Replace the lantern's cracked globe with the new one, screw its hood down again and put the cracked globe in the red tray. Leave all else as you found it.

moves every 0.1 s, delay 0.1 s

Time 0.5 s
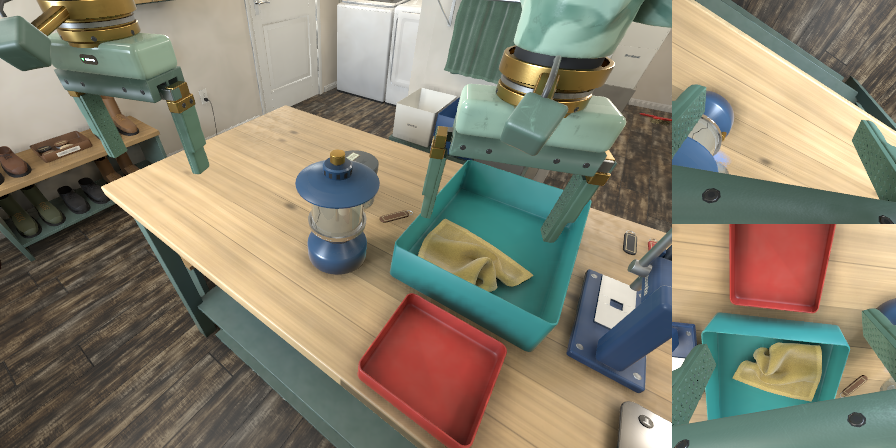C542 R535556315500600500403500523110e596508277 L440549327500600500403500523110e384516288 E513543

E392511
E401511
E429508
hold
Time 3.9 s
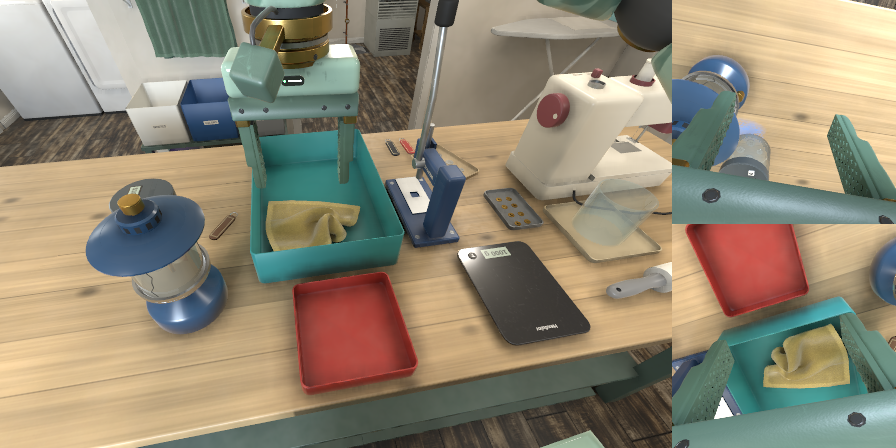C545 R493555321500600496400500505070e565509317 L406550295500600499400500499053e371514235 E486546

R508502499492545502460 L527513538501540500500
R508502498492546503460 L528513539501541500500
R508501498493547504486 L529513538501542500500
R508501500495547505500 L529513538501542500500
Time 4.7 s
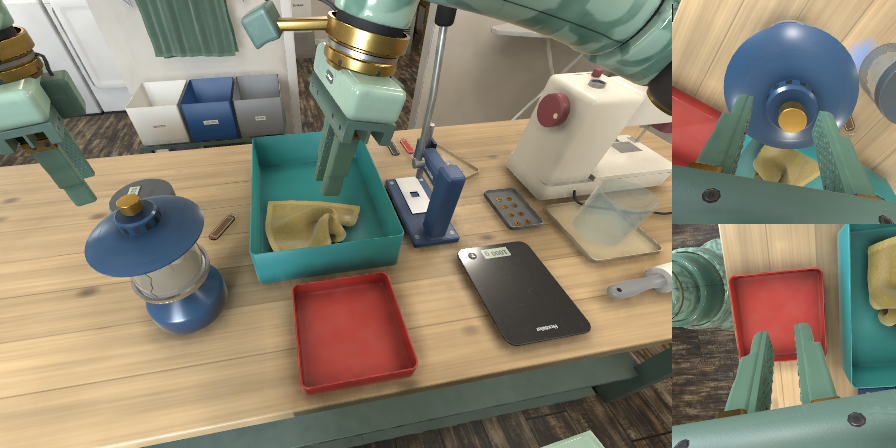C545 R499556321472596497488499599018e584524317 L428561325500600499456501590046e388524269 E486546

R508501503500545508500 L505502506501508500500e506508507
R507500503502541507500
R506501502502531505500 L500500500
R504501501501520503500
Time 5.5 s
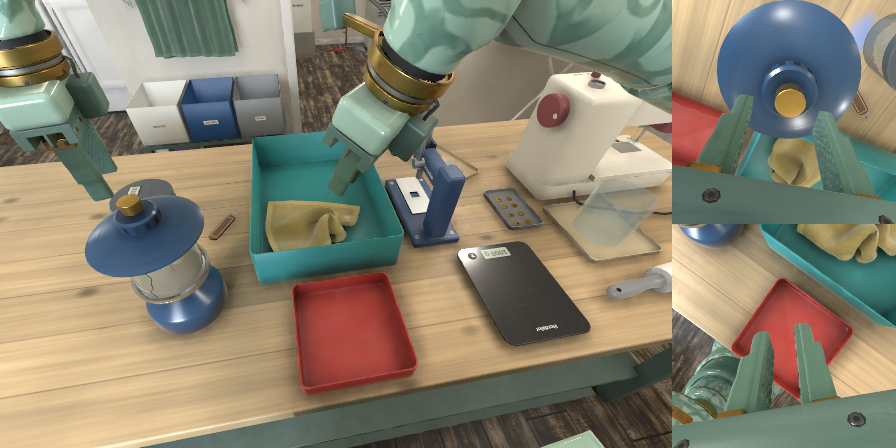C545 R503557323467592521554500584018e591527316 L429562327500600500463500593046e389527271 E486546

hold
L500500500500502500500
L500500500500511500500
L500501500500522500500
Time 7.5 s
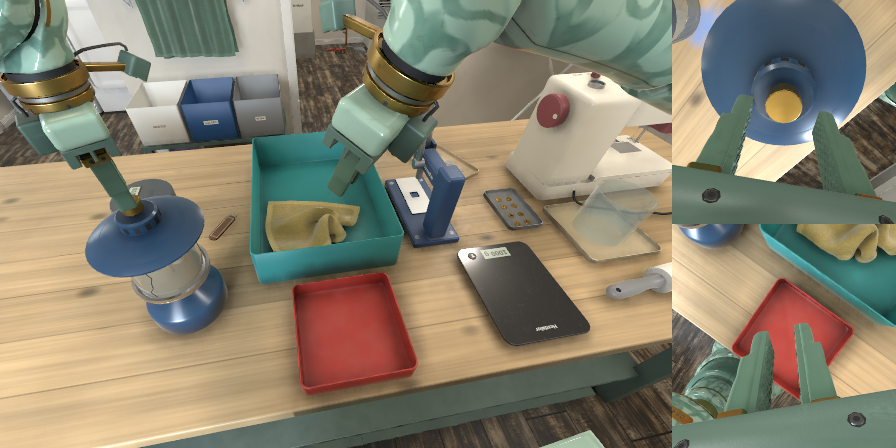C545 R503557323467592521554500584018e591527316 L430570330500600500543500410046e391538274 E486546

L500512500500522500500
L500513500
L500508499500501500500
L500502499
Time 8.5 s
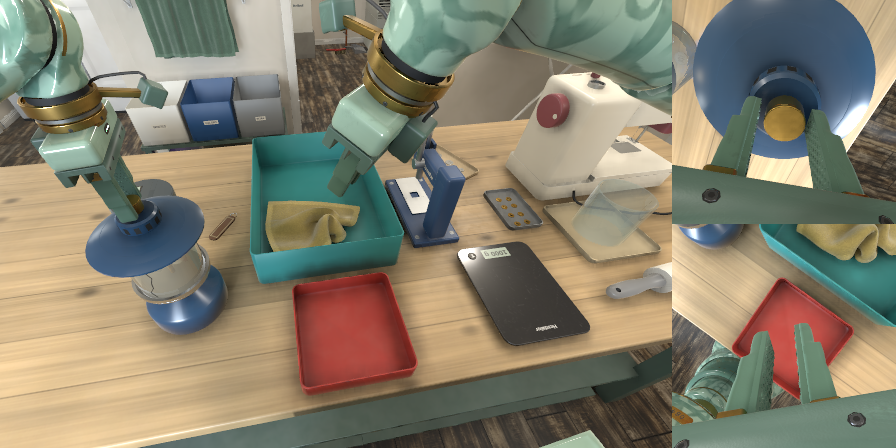C545 R503558323467592521554500584018e591528316 L430575330500600500531500405026e392544274 E486546

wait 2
L500501500
L500502500500499500500
L500503500500495500500
L500503500500489500500
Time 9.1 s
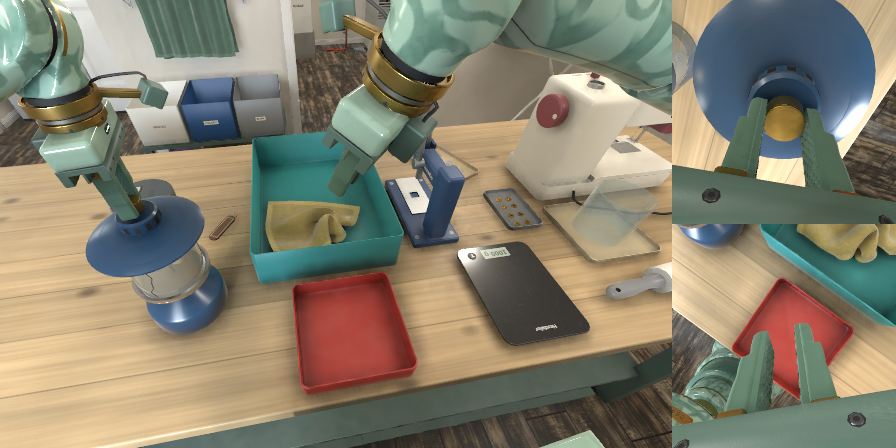C545 R503557323467592521554500584018e591528316 L430575330500600500533500406026e392544274 E486546

L500503500500482500500
L500504499500478500500
L500504499500475500500
L500504499500474500500
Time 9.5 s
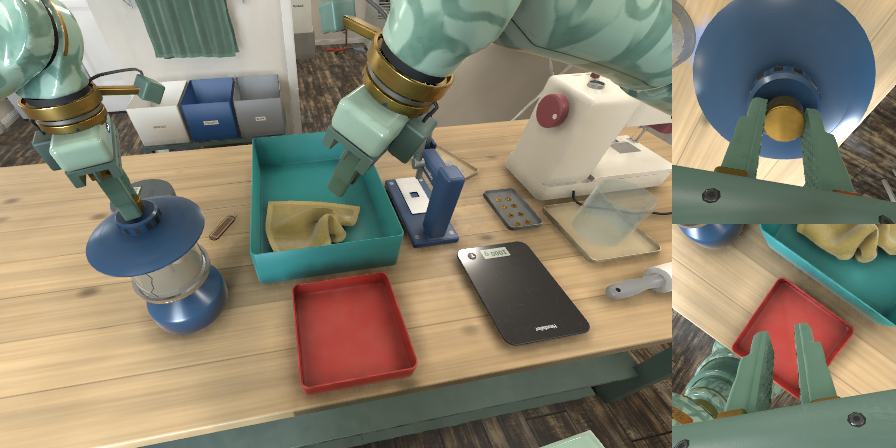C545 R503558323467592521554500584018e591528316 L430575330500600500555500417026e391541274 E486546

L500504499500483500500
L500504499499493500500
hold
hold
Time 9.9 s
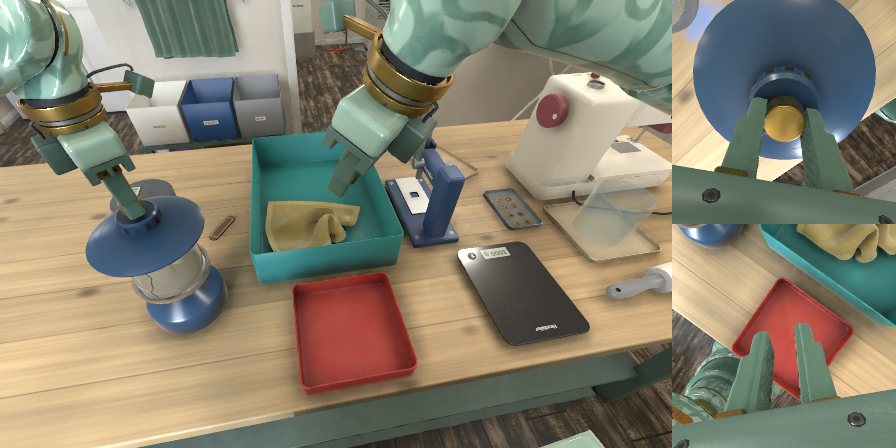C545 R503558323467592521554500584018e591528316 L430575330500600500571500430026e390540273 E486546

L500504499500477500500
L500504499500455500500
L500504499499447500500
L500504499499446500500
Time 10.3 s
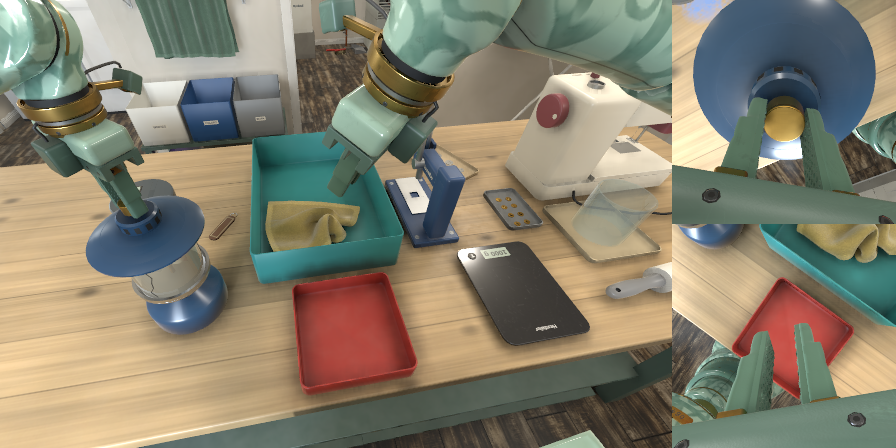C545 R503557323467592521554500584018e591528316 L430575330500600500597500475026e389535273 E486546

L501504499499445500500
L501504499499445500500
L501504500499446500500
L501504500500446500500
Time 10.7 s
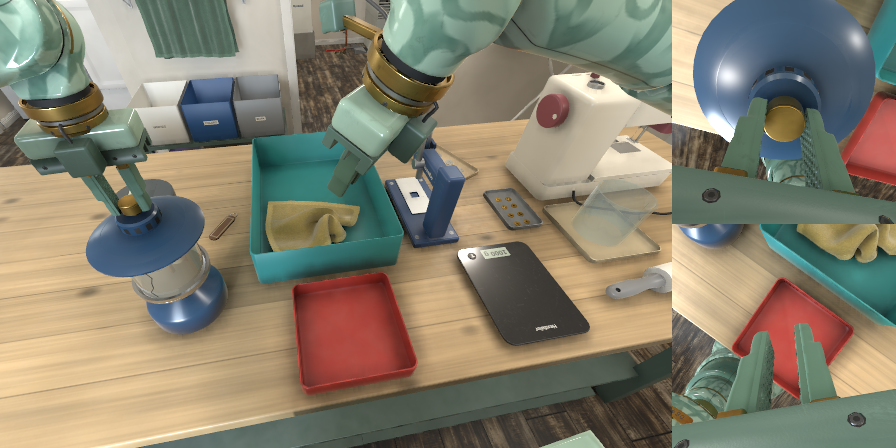C545 R503558323467592521554500584018e591528316 L430575330499600500590500544026e389528272 E486546

L501504500500446499500
L501504500500445499500
L500504500500445500500
L500504501499446500500
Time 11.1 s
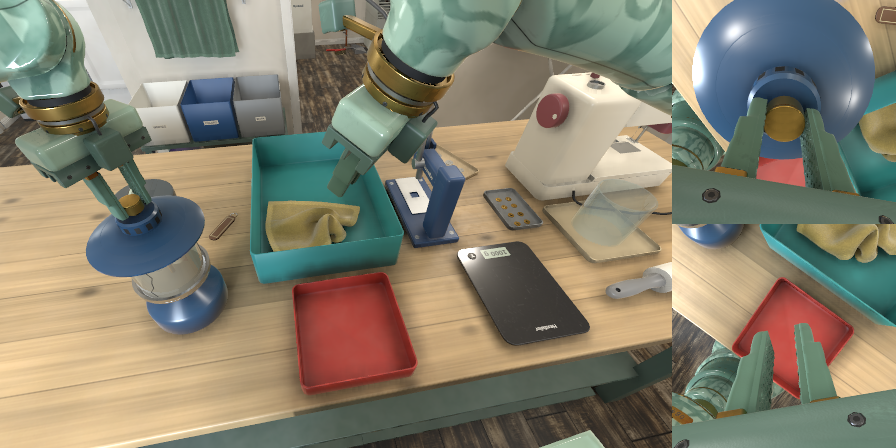C545 R503557323467592521554500584018e591528316 L431575330499600500520500598026e390521271 E486546

L500504501500446499500
L500504501500446500500
L499504501500445500500
L499504501500445500500
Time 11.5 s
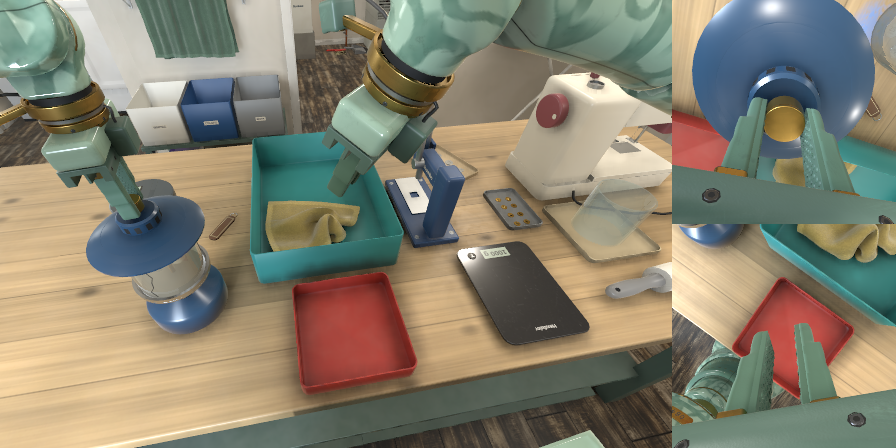C545 R503557323467592521554500584018e591528316 L431575330500600500443500582026e392515270 E486546

L499504501500446500500
L499504501500446500500
L498504501500445500500
L498504501500445500500
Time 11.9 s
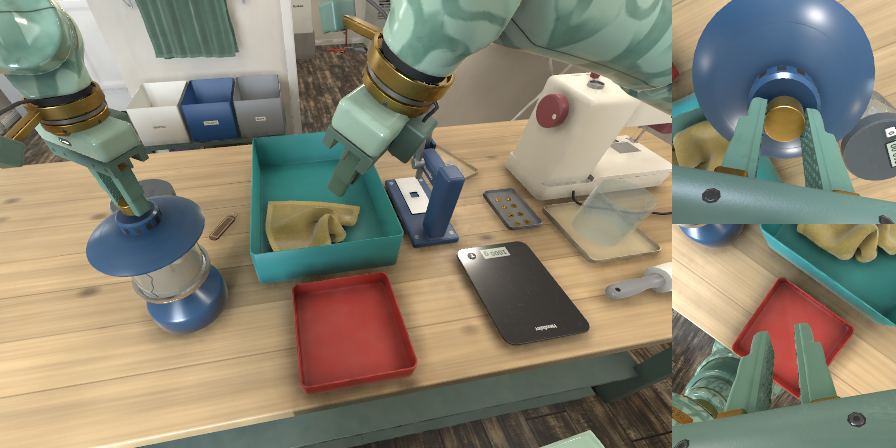C545 R503557323467592521554500584018e591528316 L430575331500600500403500525026e395508269 E486546

L498504501500446500500e502496499
L497504500500446500500e497504499
L497504500500445500500e497504499
L497504500500445500500e498502499
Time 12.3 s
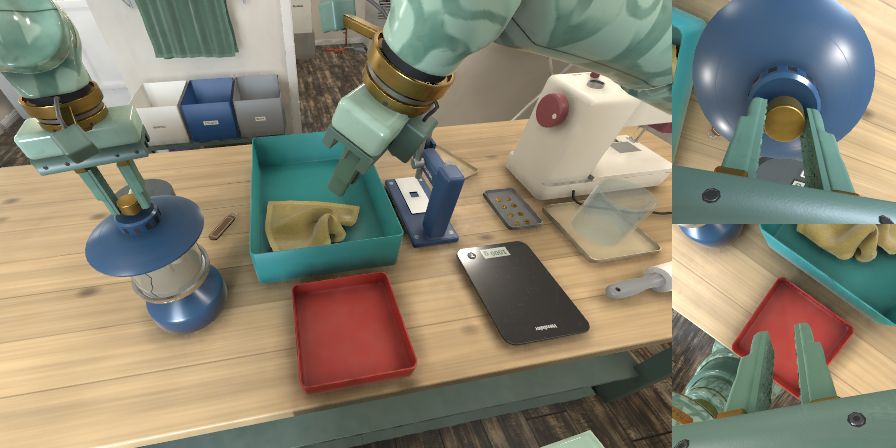C545 R503557323467592521554500584018e591527316 L430574330500600499421499438026e395507269 E486546

L497503500501446500500e498501499
L497503499501446500500
L497503499500445500500
L497503499500446500500
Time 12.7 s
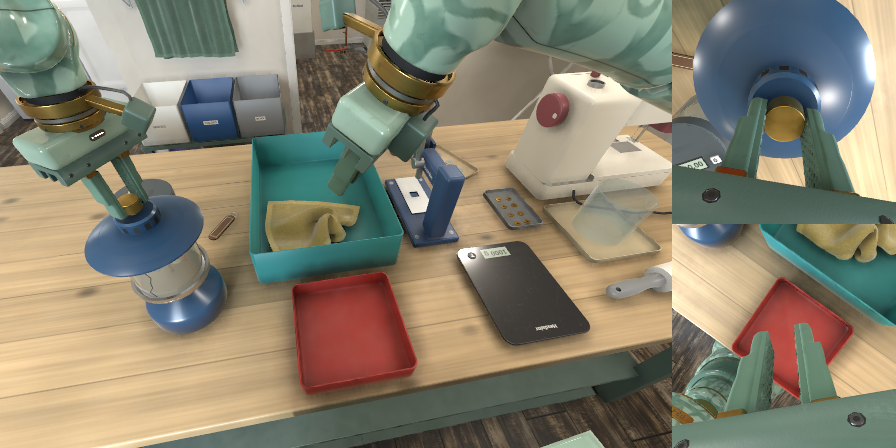C545 R503557323467592521554500584018e590527316 L430575330500600499490499400026e396504268 E486546

L497503499500448500500
L498504498500452500500e519477498
L497504499500466501500e522476498
L497503499500485501500e513487500
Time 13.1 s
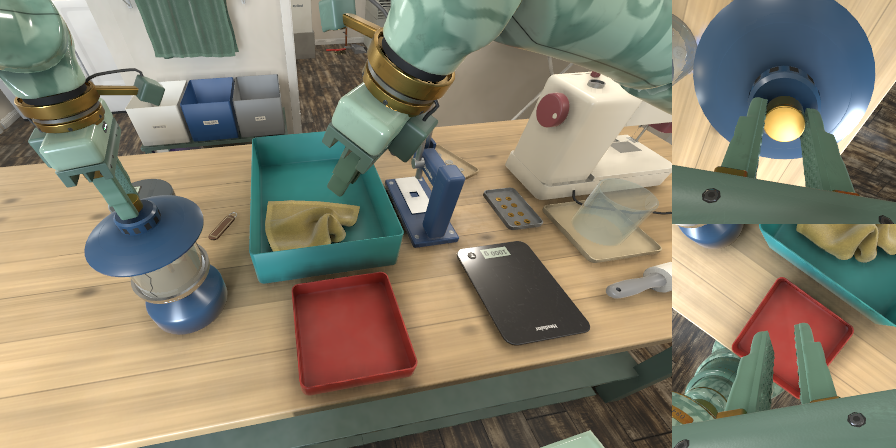C545 R503557323467592521554500584018e591527316 L430574330501600500550500414026e404495267 E486546

hold
hold
L497503499500500501512
hold
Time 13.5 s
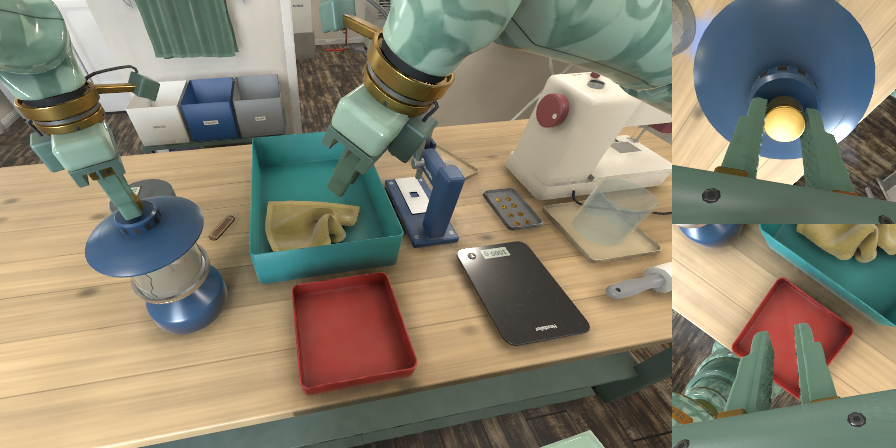C545 R503557323467592521554500584018e591528316 L430575330501600500556500417029e404494267 E486546

hold
L500500499500516501500e488513501
L501500499500539500500e476527502
L500500500500551500500
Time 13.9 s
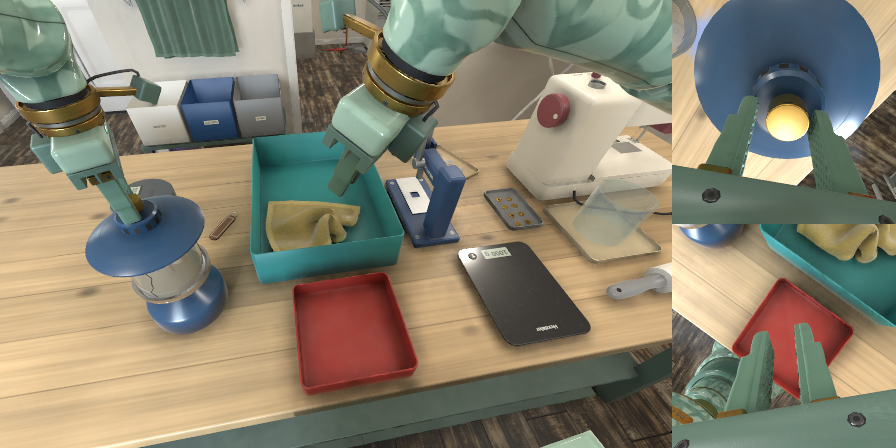C545 R503557323467592521554500584018e591527316 L430575329499600500540500408038e399500267 E486546

L499499501500554500500
L501499500500554500500
L502500499500554500500
L501500499500555501500
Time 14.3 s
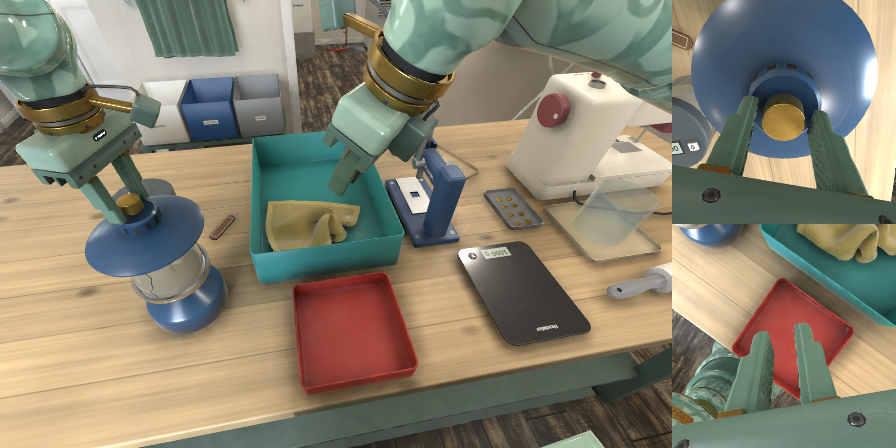C545 R503557323467592521554500584018e591527316 L430575330500600500461500408038e394508268 E486546

L500500500500555501500
L500500500499554500500
L501500500499554500500
L501499500500554500500
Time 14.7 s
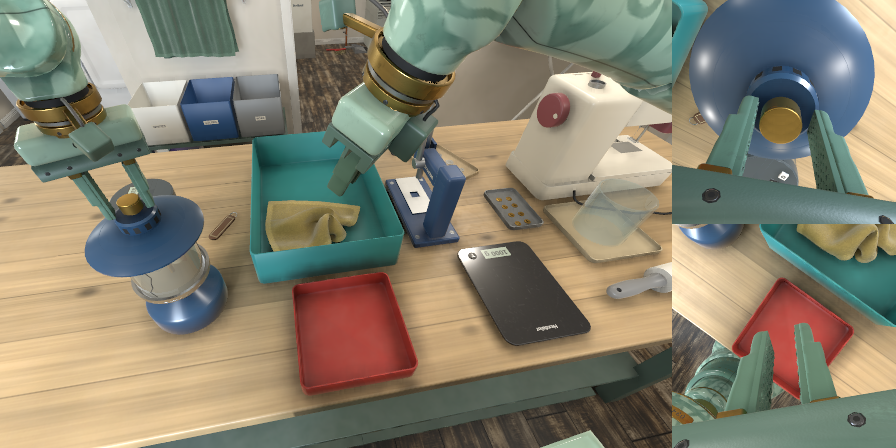C545 R503557323467592521554500584018e591527316 L430575330500600500406500467038e391515269 E486546

L501499499500555500500
L501500499500555500500
L501500500500554500500
L500500500500554500500
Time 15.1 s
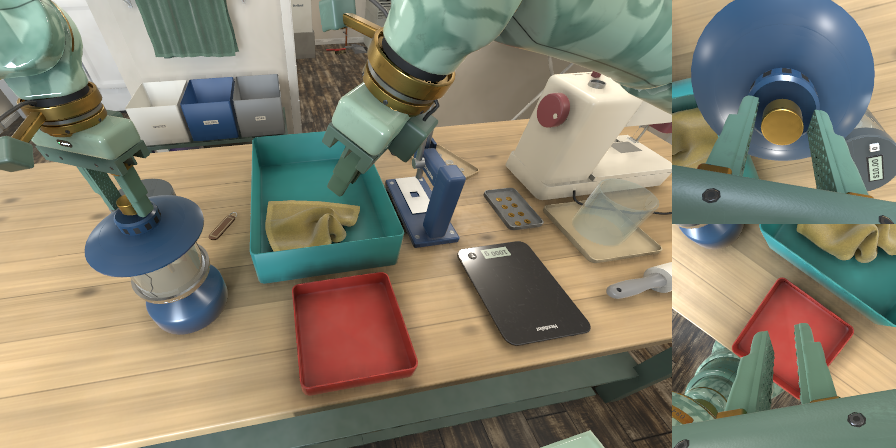C545 R503557323467592521554500584018e591527316 L430575330500600500412500547038e390523270 E486546

L500500500500555501500
L501499500500555501500
L501499500500554500500
L501500499500554500500
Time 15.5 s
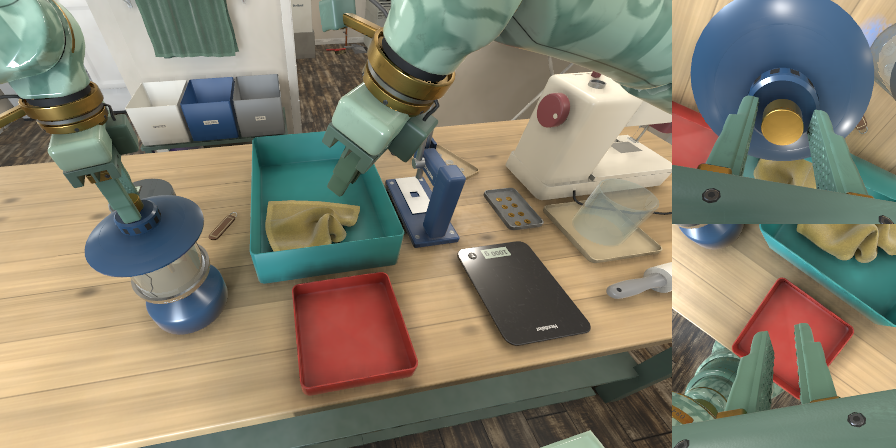C545 R503557323467592521554500584018e591527316 L430575330500600500485500599038e390529272 E486546

L501500499500554500500
L501499500500555500500
L501499500500555500500
L501500499500554500500
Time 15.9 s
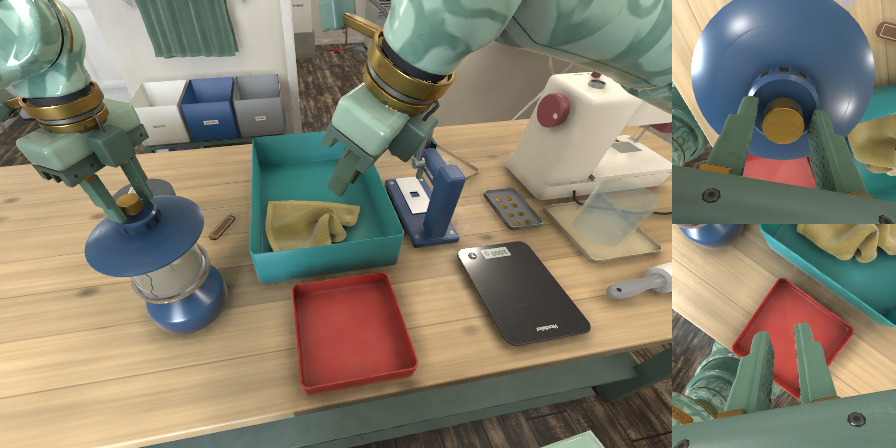C545 R503557323467592521554500584018e591527316 L431575330500600500563500578038e390536273 E486546

L501500499500554500500
L500500500500555500500
L501500500500555500500e503509502
L501499500500554500500e501501501
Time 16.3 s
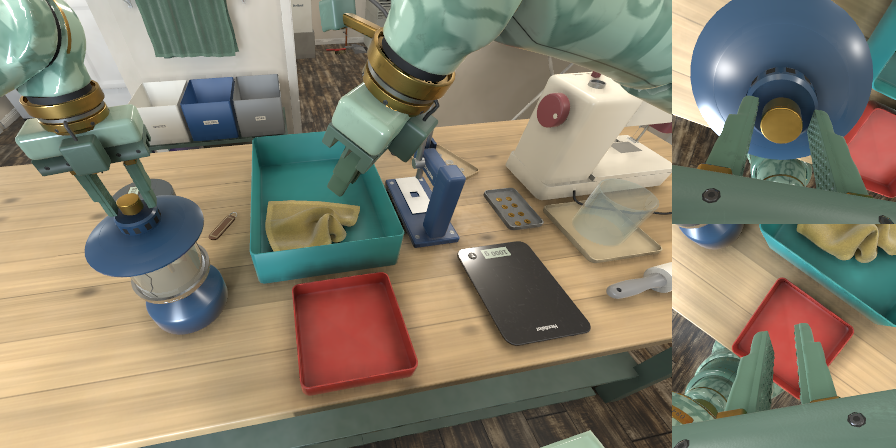C545 R503557323467592521554500584018e591527316 L431575330500600499600500506038e392542274 E486546

L500499500500554501500e500498500
L500499500500554500500e500500500
L501499500500555500500e501500501
L501500499500555500500
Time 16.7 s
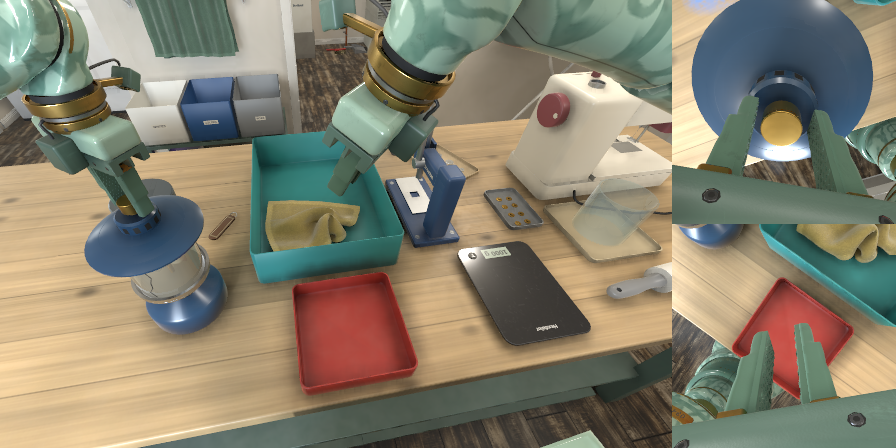C545 R503557323467592521554500584018e591527316 L431574330499600499572500431038e392541275 E486546

L501499499500554500500
L500500500500538500500
L500500500500516500500
hold
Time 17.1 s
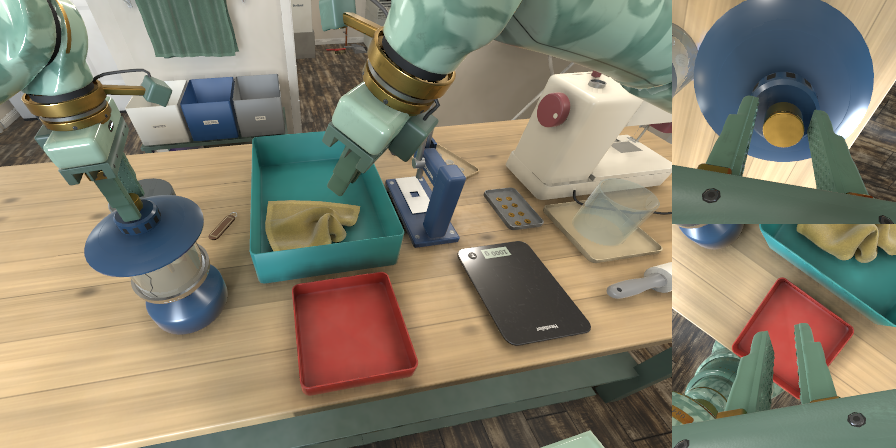C545 R503557323467592521554500584018e591527316 L431574330499600500525500403038e393545275 E486546

hold
hold
L499499498
L498499498
hold
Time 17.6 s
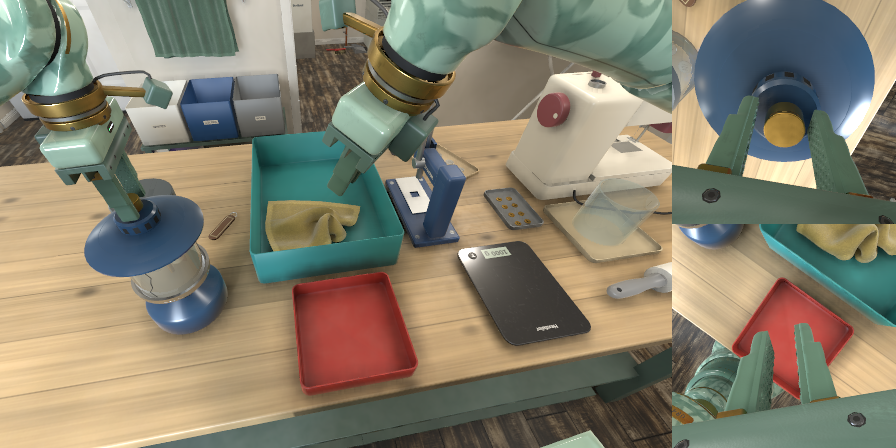C545 R503557323467592521554500584018e591527316 L431574330499600500525500403038e393545275 E486546

hold
hold
L500500499500500500462
hold
hold
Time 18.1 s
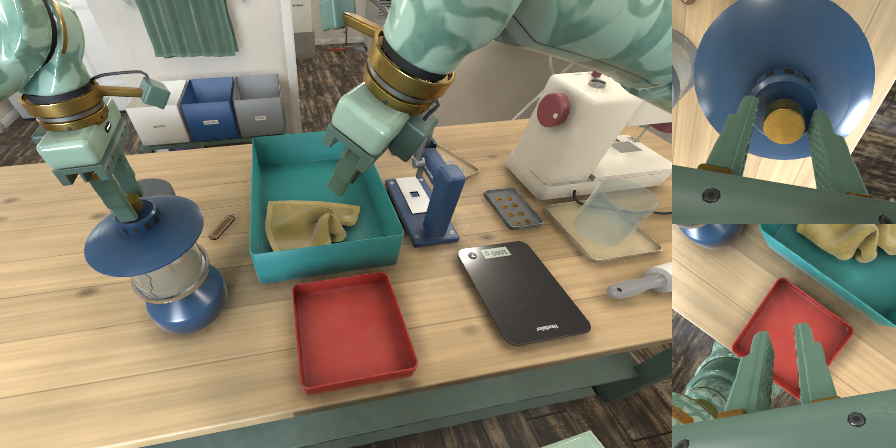C545 R503557323467592521554500584018e591527316 L431574330499600500525500403027e393545275 E486546

hold
L500499499500488500500
L500500499500466500500
L500501499500450500500
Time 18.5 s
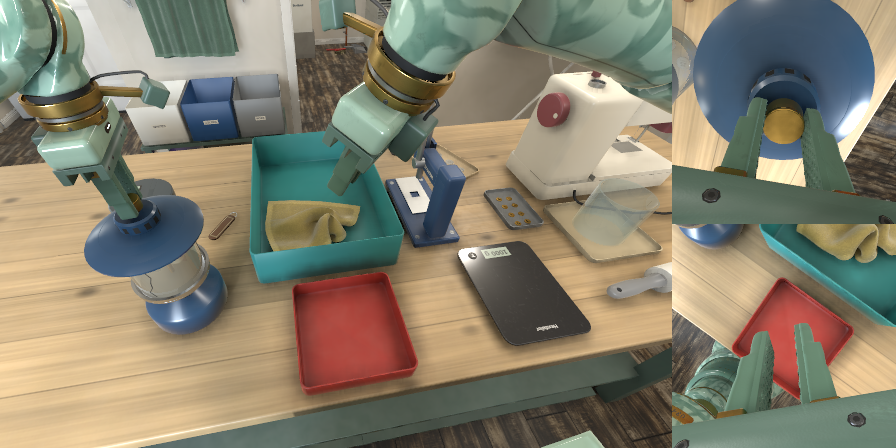C545 R503557323467592521554500584018e591527316 L431574330499600500547500412027e392543274 E486546

L500501499500445500500
L500501499500445500500
L500501499500445500500
L501501499500445500500
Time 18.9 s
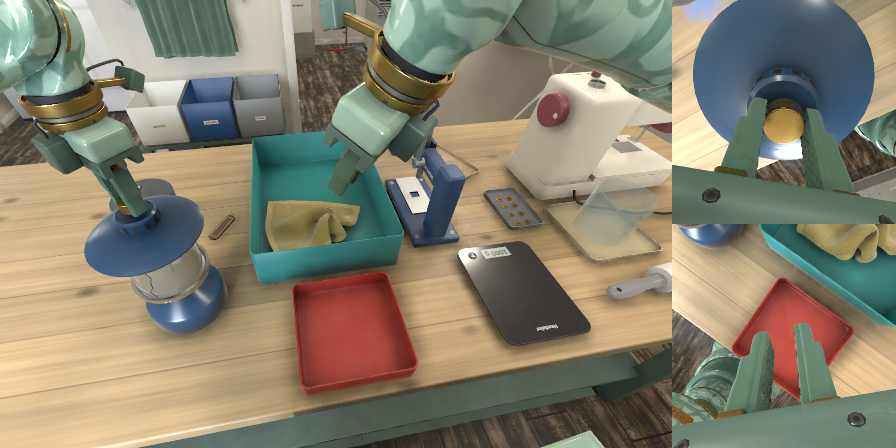C545 R503557323467592521554500584018e591527316 L431574330500600500593500465027e390535273 E486546

L501501499500445500500
L501501499500445500500
L501501499500445500500
L501501499500445500500
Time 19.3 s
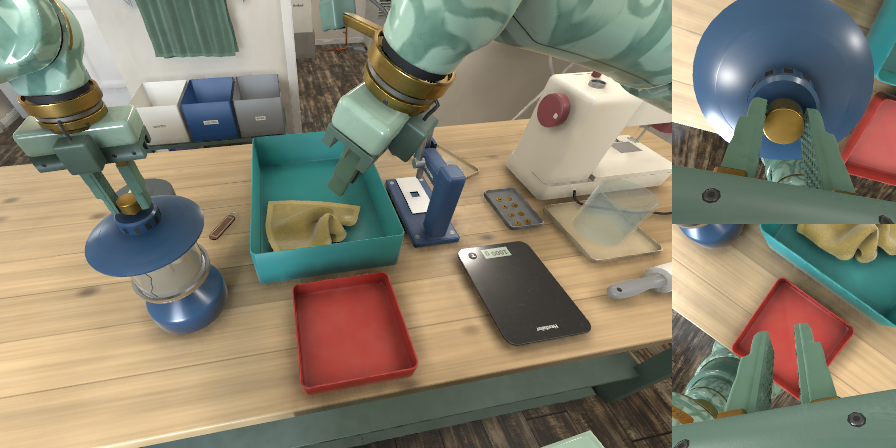C545 R503557323467592521554500584018e591527316 L430574330500600500584500554027e390528271 E486546

L501501499500445500500
L501501499500445500500
L501501499500445500500
L501501499500446500500
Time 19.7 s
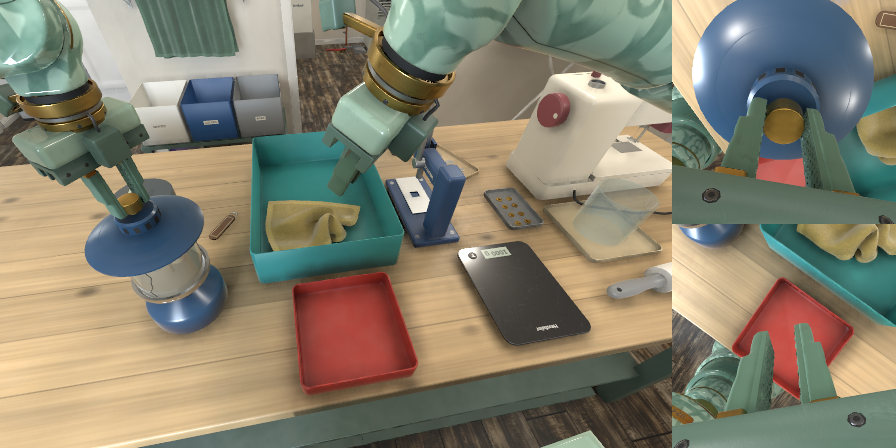C545 R503557323467592521554500584018e591527316 L430574330500600500516500599027e390521270 E486546

L501501500500446500500
L501501500500445500500
L501501500500445500500
L501501500500445500500
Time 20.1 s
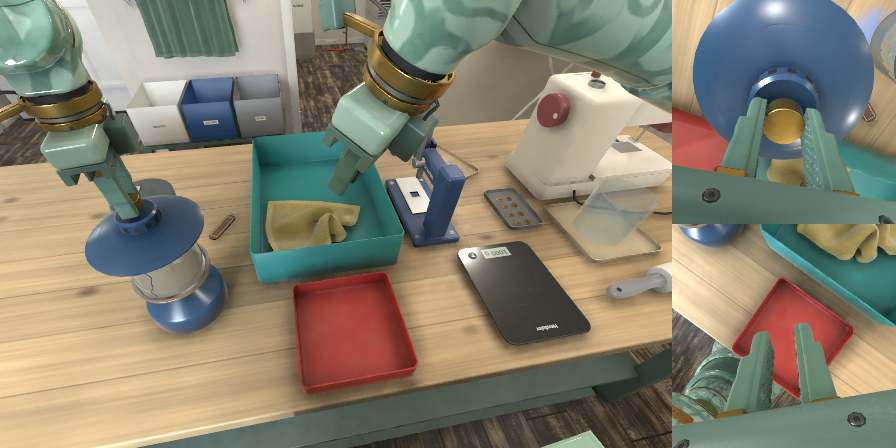C545 R503557323467592521554500584018e591527316 L430574330500600500447500585027e392514270 E486546

L501501500500445500500
L501501500500446500500
L500501500500446500500
L500501500500445500500e505490499
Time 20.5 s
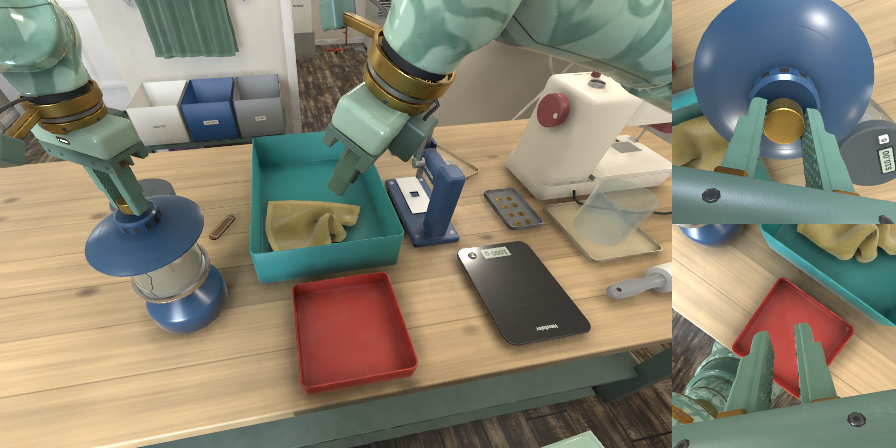C545 R503557323467592521554500584018e591527316 L430574330500600499400500508027e395507269 E486546

L500501500501445500500e502496500
L500501501501445500500e500500500
L500501500500445500500e501500501
L500501500500445500500e500500500
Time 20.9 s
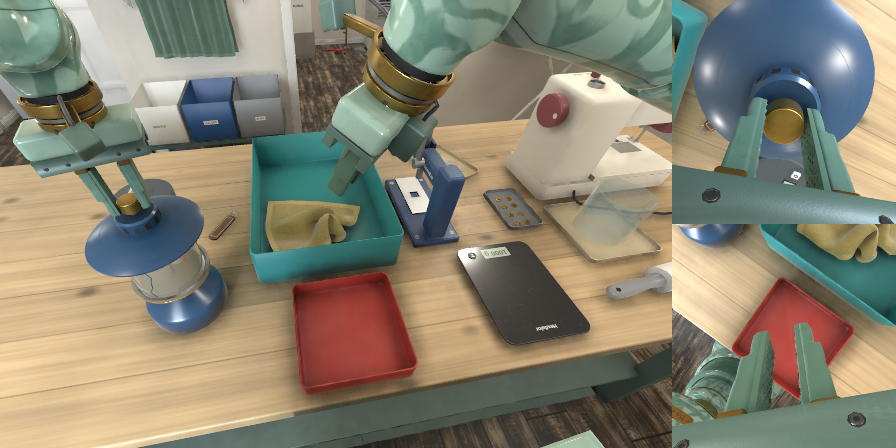C545 R503557323467592521554500584018e591527316 L431574330500600499427499431027e396506268 E486546

L499501500500446500500e498503500
L499501500500445500500
L499501500501445500500
L499501500501448500500
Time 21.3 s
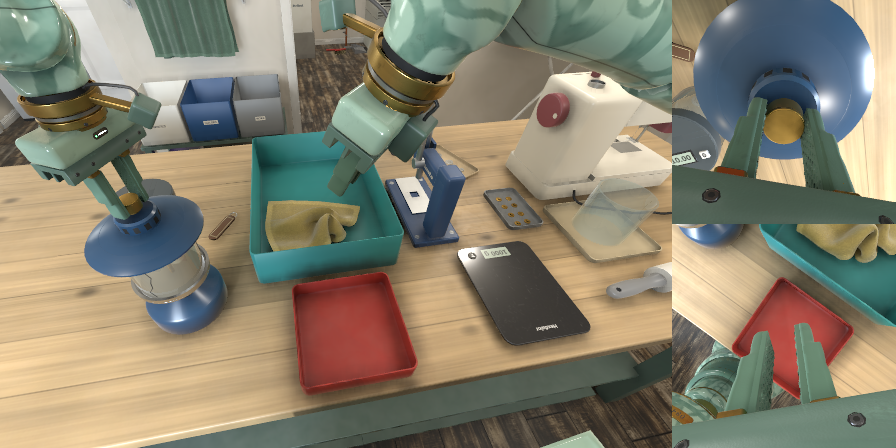C545 R503557323467592521554500584018e591527316 L431574330500600499491499400027e397503268 E486546

L499501500500452500500e515481499
L500502499500458500500e528469498
L499501500500475501500
hold
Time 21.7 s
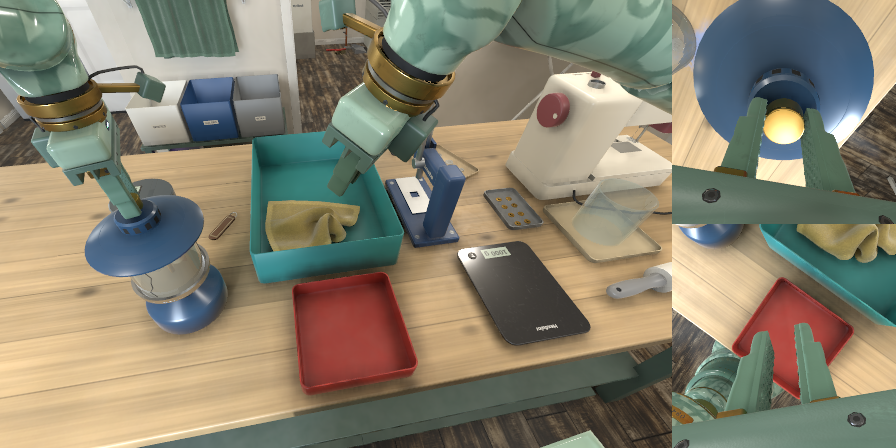C545 R503557323467592521554500584018e590527316 L430574330500600500556500417027e405494267 E486546

L499501499500499501500
hold
hold
L499501500500501500511
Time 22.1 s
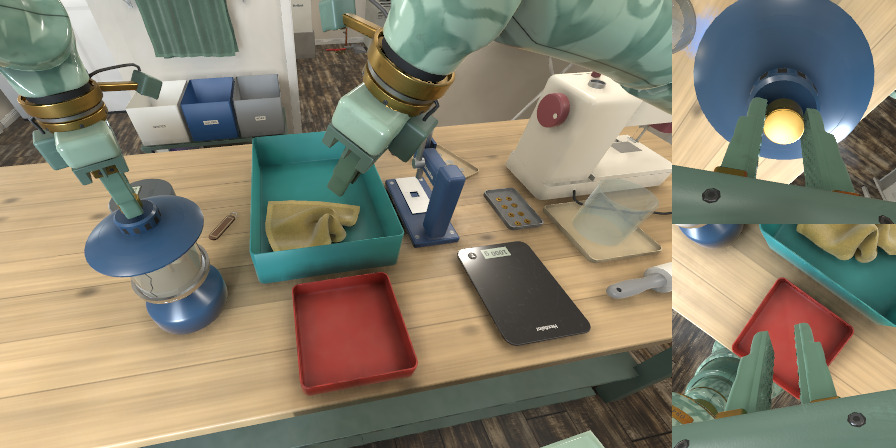C545 R503557323467592521554500584018e591527316 L431574330500600499558500418027e406493267 E486546

hold
hold
hold
L501499499500506500500
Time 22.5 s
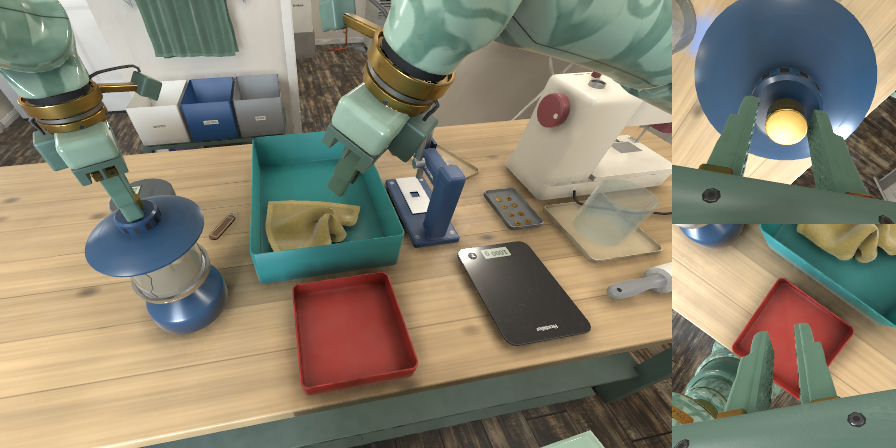C545 R503557323467592521554500584018e591527316 L430575330500600499557500418038e406494267 E486546

L501500499500525500500e484516501
L500500499500545500500e476526502
L498500500500553500500
L500499500500554500500
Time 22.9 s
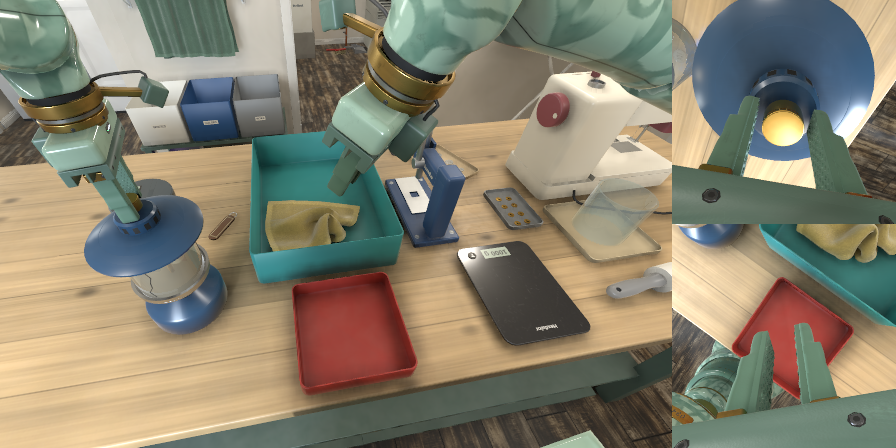C545 R503557323467592521554500584018e591527316 L430575330500600499504499400038e398502268 E486546

L501499499500554500500
L501499499500554500500
L500500499500554500500
L500500500500554500500
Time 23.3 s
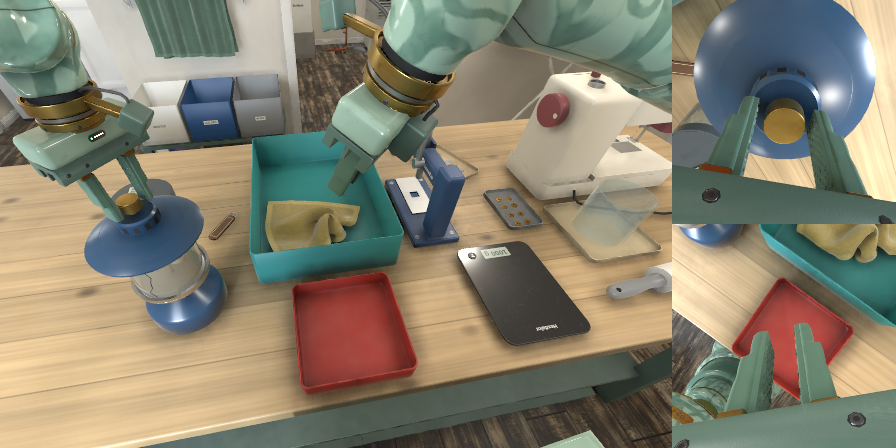C545 R503557323467592521554500584018e591527316 L430574330500600500437500422038e393510269 E486546

L501500500500555500500
L500500499500555501500
L500500499500554501500
L501499500500554500500
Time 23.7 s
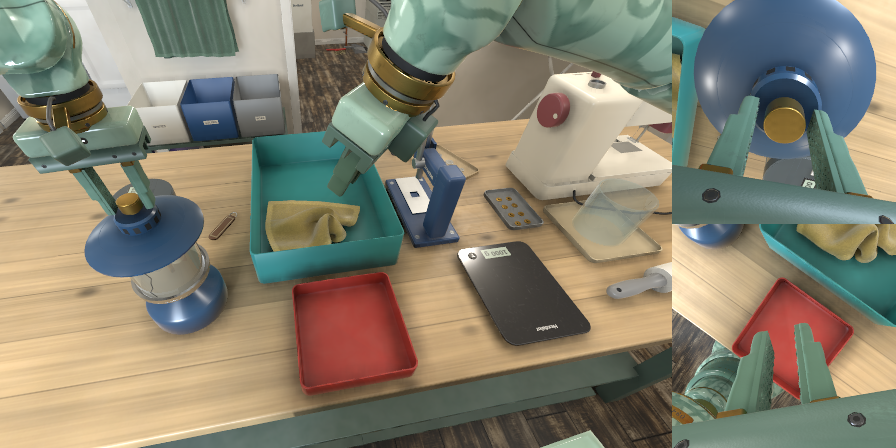C545 R503557323467592521554500584018e591527316 L430574330499600500400499494038e391517270 E486546

L500499500499554500500
L500500499499554500500
L501500499500554500500
L501500499500554500500
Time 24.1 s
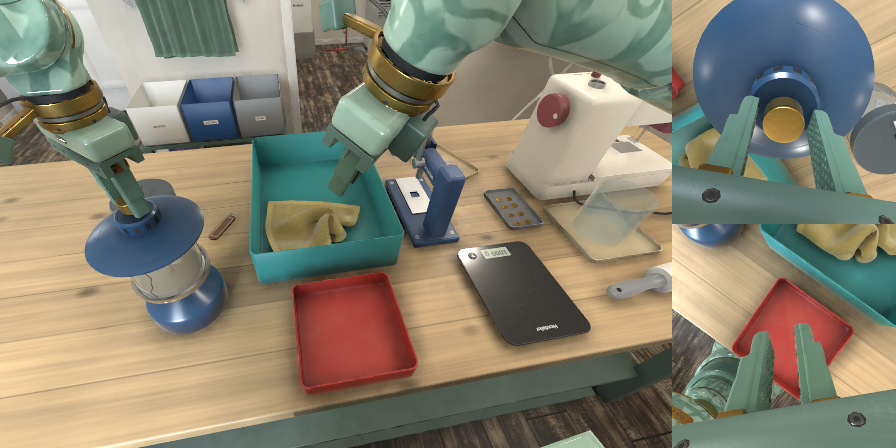C545 R503557323467592521554500584018e591527316 L430574330500600499428500569038e390524271 E486546

L500500500500554500500
L500500500500555500500
L501499500500555500500
L501499499500554500500
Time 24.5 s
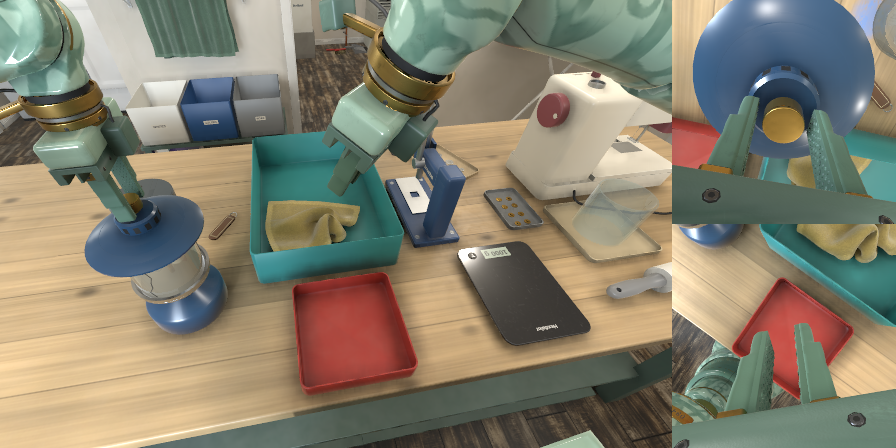C545 R503557323467592521554500584018e591527316 L431574330500600499502501600038e390531272 E486546

L501500499500554500500
L500500499500554500500
L500500500500554500500
L500500500500554500500
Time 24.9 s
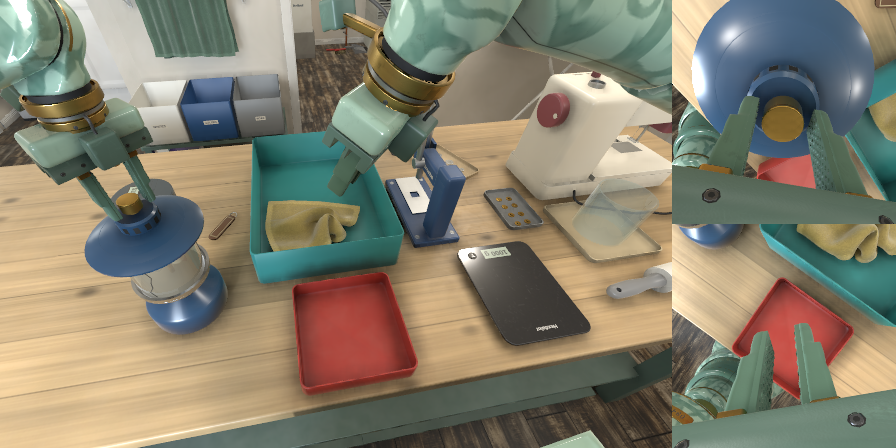C545 R503557323467592521554500584018e591527316 L431574330500600499581501559038e391538274 E486546

L501500499500555500500e502512501
L501499499500555500500e501508500
L500499500500554500500e500501500
L500500500500554500500e500500500
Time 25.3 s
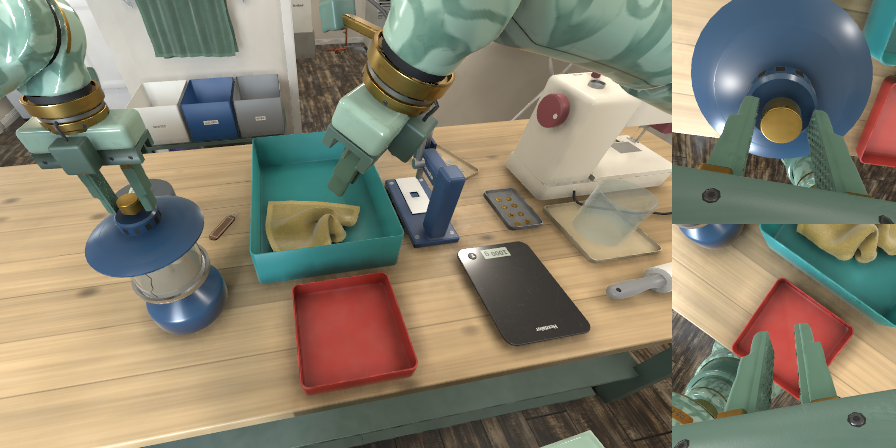C545 R503557323467592521554500584018e591527316 L431574330499600499598500480038e392541274 E486546

L500499500500554500500e500500500
L501499499500554500500e500501500
L501500499500554500500
L500500499500550499500
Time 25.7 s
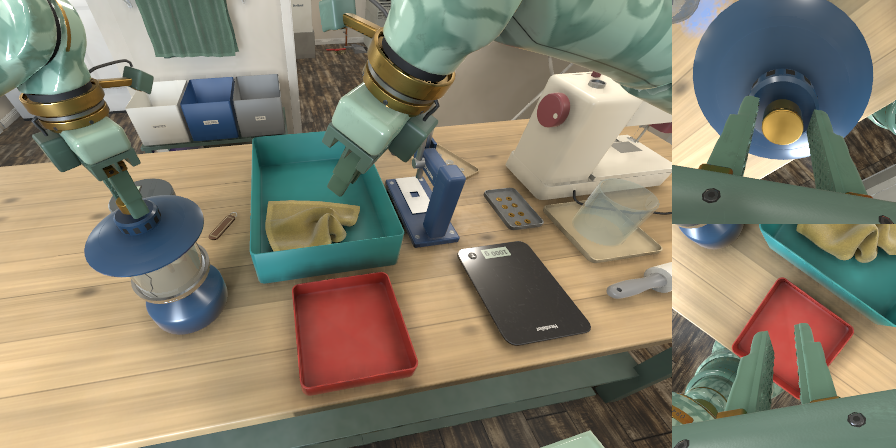C545 R503557323467592521554500584018e591527316 L431574330499600500552500415038e392542275 E486546

L500500500500530499500
hold
hold
L500499499
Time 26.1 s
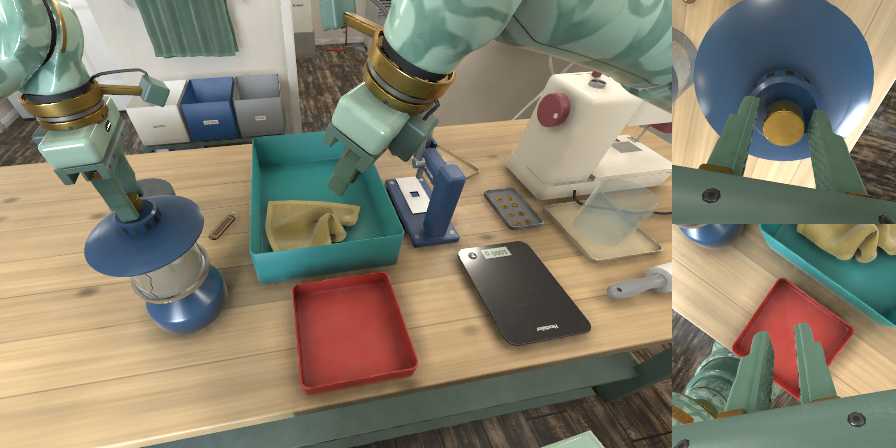C545 R503557323467592521554500584018e591527316 L431574330500600500528500404038e393545275 E486546

hold
hold
L500499499
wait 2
L500499499500500500462
hold
